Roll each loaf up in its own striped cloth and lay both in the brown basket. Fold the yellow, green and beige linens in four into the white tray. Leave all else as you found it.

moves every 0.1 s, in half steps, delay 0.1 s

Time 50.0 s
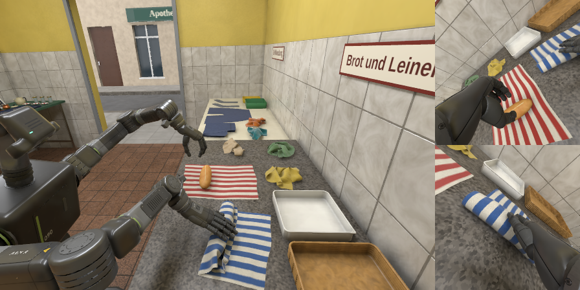C524 R485648389506600499599494486030t555604574i527645596m504653602r482645597l460623585e435590316 L472605460500600500400500505032t515477624i521430625m504430625r487429622l472427610e386580505

R480500500i500498502
R486498498i500497503
hold
R496500498
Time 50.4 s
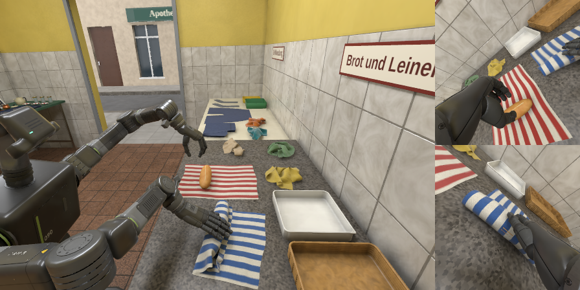C524 R481648389507600499599493488029t555604574i527643597m504653602r482645597l460623585e435590316 L472605460500600500400500505032t515477624i521430625m504430625r487429622l472427610e386580505

hold
hold
hold
Ri499499501
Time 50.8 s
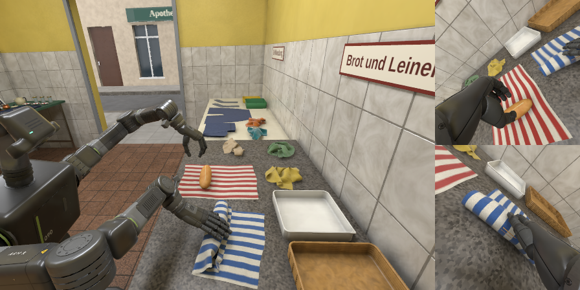C524 R481648389507600499599493488029t555604574i527643597m504653602r482645597l460623585e435590316 L472605460500600500400500505032t515477624i521430625m504430625r487429622l472427610e386580505

R492498499
R484498500
R474500503500502502500
R465500504i500500501
R463498506502502500500
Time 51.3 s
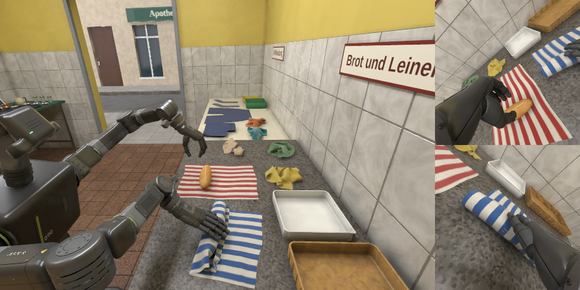C524 R477648390506600499599494487029t555604574i526643597m504653602r482645597l460623585e435589316 L472605460500600500400500505032t515477624i521430625m504430625r487429622l472427610e386580505

R463498504502504500500
R463500504
R463500506500502502500i500498503
R461500506500502502500
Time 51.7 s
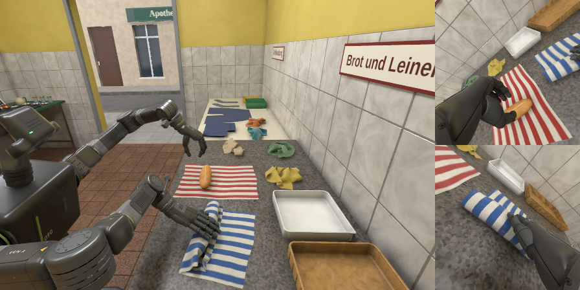C524 R470648391507600499599493485030t555604574i527645596m504653602r482645597l460623585e435589317 L472605460500600500400500505032t515477624i521430625m504430625r487429622l472427610e386580505

R461500506500504502500i500498502
R467500504i500499501l501500501
R476502501
R486502500i500500499
